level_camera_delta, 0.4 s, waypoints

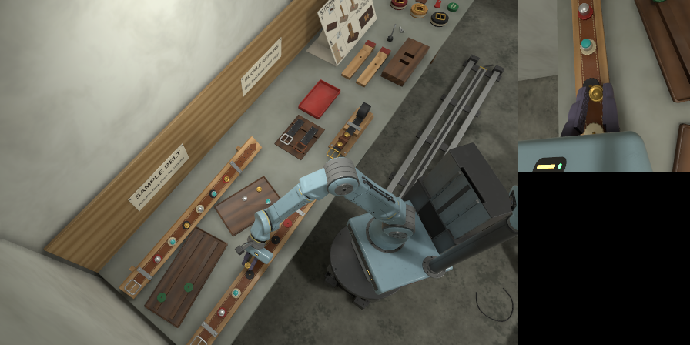R -110 1343 290, -43 65 -63, -82 -1 57, 21. Base. Camera 1419, -4 89 44, 100 5 0

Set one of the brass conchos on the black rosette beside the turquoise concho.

R505523473499496500479
